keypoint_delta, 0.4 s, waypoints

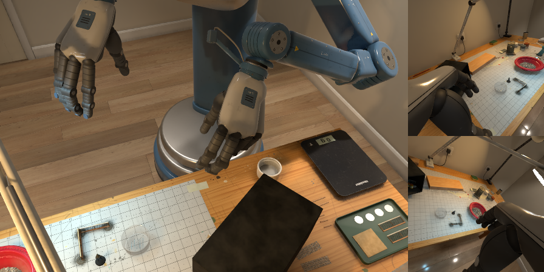R -229 517 629, 0 100 0, -40 0 -91, 136, tips 21 -15 175, 30 148 177, 6 149 178, -18 150 173, -40 147 146. L 10 614 537, -46 89 0, 0 0 100, 96, tips 21 -8 177, 33 -125 178, 9 -125 178, -14 -57 94, -30 -56 85. Camera 814, 1 73 68, 100 -1 0

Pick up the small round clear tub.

R500500500500500500500500500 L423595433435471471481469467t500500500i500500500m500500500r500500500l501500500
